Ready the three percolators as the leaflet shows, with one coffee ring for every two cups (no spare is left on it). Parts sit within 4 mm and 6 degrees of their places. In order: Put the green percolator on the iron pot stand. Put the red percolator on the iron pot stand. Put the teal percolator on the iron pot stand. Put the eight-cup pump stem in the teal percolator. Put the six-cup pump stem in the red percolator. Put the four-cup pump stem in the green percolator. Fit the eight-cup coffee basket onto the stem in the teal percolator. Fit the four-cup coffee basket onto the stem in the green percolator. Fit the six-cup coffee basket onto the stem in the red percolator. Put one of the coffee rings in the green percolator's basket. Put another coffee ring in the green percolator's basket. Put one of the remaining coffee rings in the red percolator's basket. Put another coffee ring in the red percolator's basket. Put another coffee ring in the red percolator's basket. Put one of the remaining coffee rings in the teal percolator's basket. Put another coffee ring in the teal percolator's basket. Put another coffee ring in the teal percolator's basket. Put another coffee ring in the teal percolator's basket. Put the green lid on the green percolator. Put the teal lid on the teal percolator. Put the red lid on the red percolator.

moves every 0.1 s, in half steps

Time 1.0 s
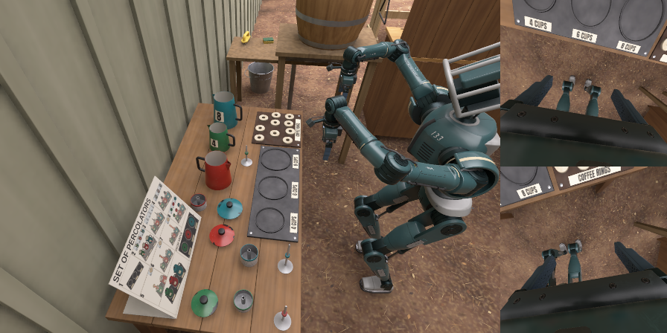C546 R613705564500600501513499599110e678662600 L579711477500600499513501599110e614671413

hold
B502499500
B508497500
B517493500
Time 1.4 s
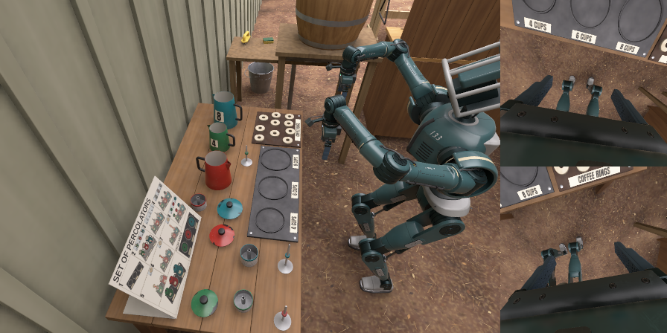C546 R611705565500600501513499599110e677662601 L577711478500600500513500599110e613671413

B526489501
B534486501
B541483501
B547481501
